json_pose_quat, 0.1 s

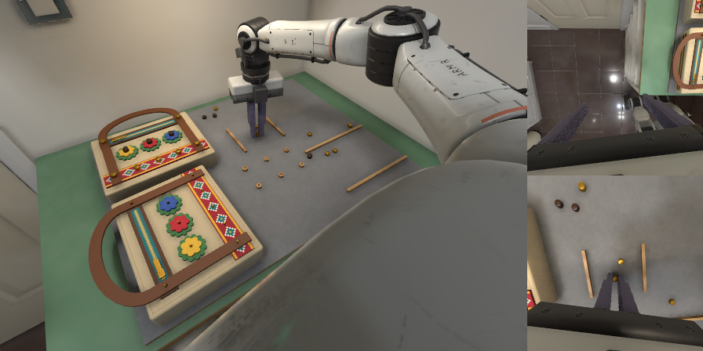R 578 -423 26, 0 0 -100, -40 -92 0, 13. L 381 300 247, 0 0 -100, 0 -100 0, 128. Base. Head -41 48. Camera 129 -52 488, 50 -44 -75, -66 -75 0
{"right": {"position": [0.578, -0.423, 0.026], "rotation": [0.001, -0.979, 0.205, -0.001], "gripper": 0.013}, "left": {"position": [0.381, 0.300, 0.247], "rotation": [0.000, -1.000, 0.000, 0.000], "gripper": 0.128}, "base": [0.000, 0.000, 0.000], "head": [-0.724, 0.842]}

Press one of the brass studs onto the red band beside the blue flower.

{"right": {"position": [0.571, -0.406, 0.045], "gripper": 0.000}, "head": [-0.722, 0.841]}
